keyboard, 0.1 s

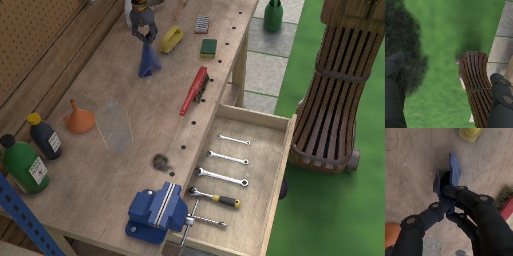R -230 1011 1261, 1 100 0, 100 -1 6, 2, tips 0 -6 144, 23 1 145, 0 14 148, -23 1 145. L 860 896 853, 0 100 0, -95 0 32, 126, tips 0 76 145, 23 -74 147, 0 -74 147, -23 -74 147. Camera 1350, -4 78 62, 100 5 0

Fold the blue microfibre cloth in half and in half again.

R> d4 f7 s9 x2
